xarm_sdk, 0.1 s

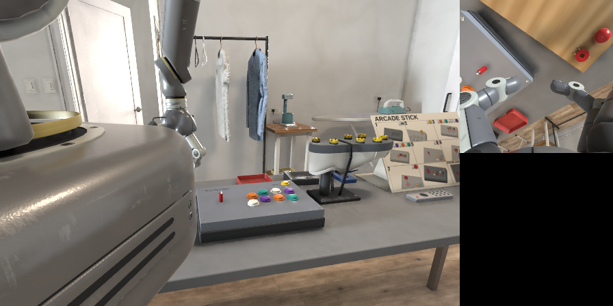R 570 212 148, 0 0 -100, 18 98 0, 45, tips 0 -36 161, 30 124 157, 0 32 160, -30 124 157. Base. Camera 10 -178 377, 89 37 -27, 38 -93 -2
arm.set_servo_cartesian([569.5, 212.3, 148.5, -179.7, 0.0, 169.9])
arm.set_gripper_position(249)
arm.move_thumb(0.0, -35.8, 161.0)
arm.move_index(30.3, 124.4, 157.1)
arm.move_middle(0.0, 32.1, 159.8)
arm.move_ring(-30.3, 124.4, 157.1)
base.move(0.0, 0.0, 0.0)

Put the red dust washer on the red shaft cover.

arm.set_servo_cartesian([570.5, 230.8, 143.8, -179.8, 0.0, 174.0])
arm.set_gripper_position(263)
arm.move_thumb(0.0, -37.7, 161.0)
arm.move_index(30.3, 125.1, 156.8)
arm.move_middle(0.0, 32.4, 160.8)
arm.move_ring(-30.3, 125.3, 156.7)
